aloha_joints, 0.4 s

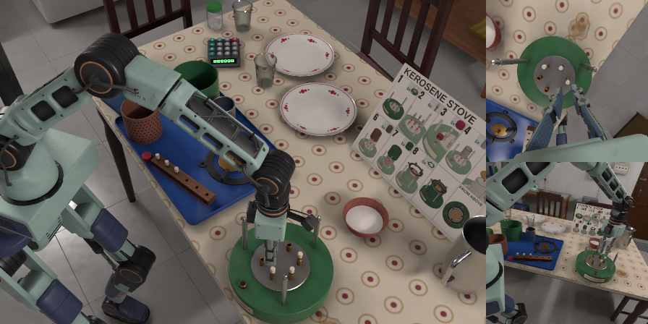R joints -14 45 -14 79 11 57 -14, 617 59 939, 1 0 -100, 21 -98 0, 22. Torso joints 370. Base. Camera 803 -515 1958, -26 60 -76, 93 38 -2
[-0.251, 0.782, -0.238, 1.373, 0.195, 1.001, -0.237, 0.16, 0.370, 0.000, 0.000, 0.000]

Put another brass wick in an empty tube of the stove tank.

[-0.375, 0.552, -0.250, 1.605, 0.152, 0.992, -0.135, 0.20, 0.370, 0.000, 0.000, 0.000]
